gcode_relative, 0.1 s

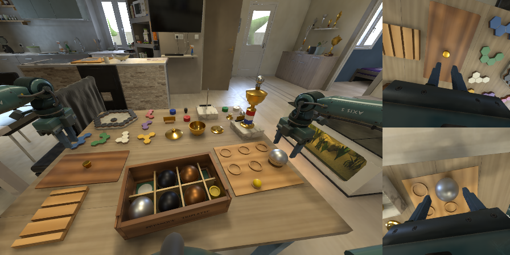R 476 -446 101, -1 0 -100, -99 -12 1, 77. L 550 408 153, 0 1 -100, 100 -2 0, 26. Base. Camera 117 -10 487, 82 -9 -57, -11 -99 0

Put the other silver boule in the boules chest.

T1 G91 G1 X0.4 Y-0.2 Z-11.9 A0.0 B0.0 C0.0 S84.7
